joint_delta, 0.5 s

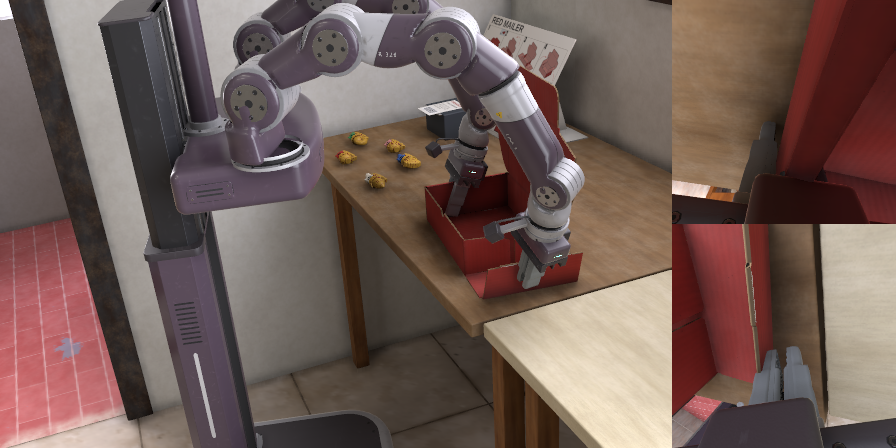R joints 19 61 22 70 27 44 -58, 468 -256 50, -9 37 -92, 26 -89 -38, 7. L joints -10 58 32 67 1 43 14, 411 124 21, -33 4 -94, 8 -99 -7, 16. Torso joints 771. Base. Camera 123 -1424 754, 2 90 -43, 99 -8 -11

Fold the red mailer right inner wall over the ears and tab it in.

R511501504499530507500502 L500495502504500498501496 T498 B500500501
